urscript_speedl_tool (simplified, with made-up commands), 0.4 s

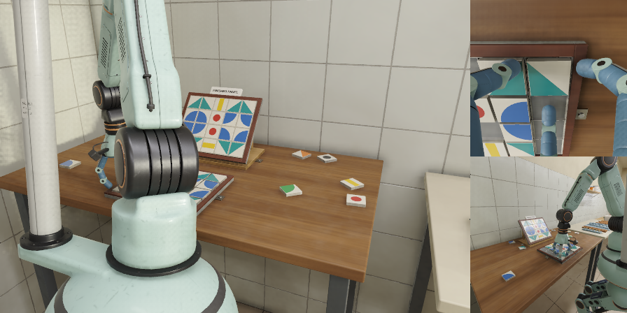R -315 436 907, 0 100 0, -59 0 81, 66, tips 0 -41 147, 36 21 147, -35 21 146. Base. Camera 471, 0 37 93, 100 1 0

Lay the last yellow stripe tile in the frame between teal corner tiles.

speedl(in_tool([-0.026, -0.016, -0.033, 0.00, 0.00, 0.04]), a=5)
rq_move(135)
set_thumb([0.000, 0.000, 0.000])
set_index([0.000, 0.000, 0.000])
set_middle([0.000, 0.000, 0.000])
set_base([0.000, 0.000, 0.000])
